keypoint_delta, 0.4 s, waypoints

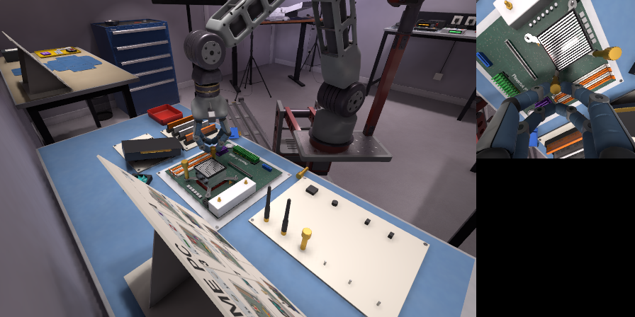R -77 362 572, 0 100 0, -98 0 -21, 11, tips 18 -13 147, 18 14 146, -18 5 143, -18 -6 143. Base. Camera 439, 0 59 81, 100 1 0

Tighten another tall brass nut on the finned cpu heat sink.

R515499496485500482515501521t500518491i500475487m500485491r500516491 B500500500
